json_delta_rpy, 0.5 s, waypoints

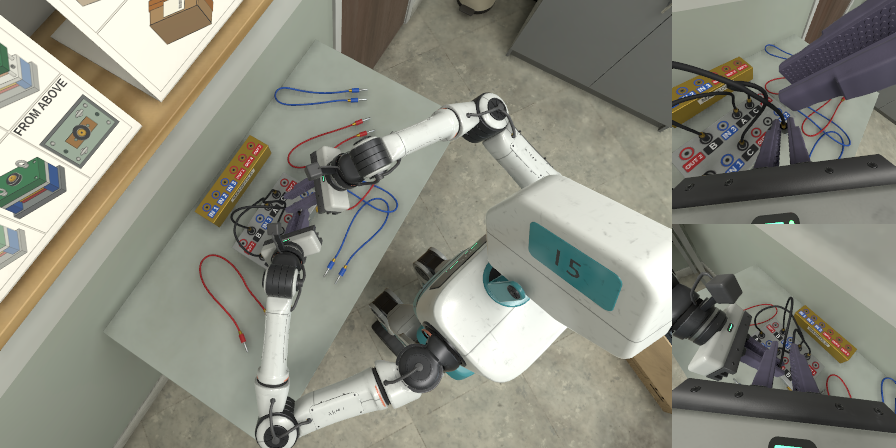R 501 207 288, 35 54 -76, 84 -55 0, 22. L 492 199 184, 48 -52 -70, -44 -84 32, 13. Base. Camera 255 284 1085, 17 -15 -97, -66 -75 0

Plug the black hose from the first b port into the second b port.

{"right": {"position": {"x": -28.9, "y": -44.8, "z": 31.6}, "rotation": {"roll": 0.0, "pitch": -0.1, "yaw": 0.0}}, "left": {"position": {"x": -0.2, "y": -0.1, "z": 0.2}, "rotation": {"roll": 0.1, "pitch": 0.0, "yaw": 0.0}, "grip": 0.00}}
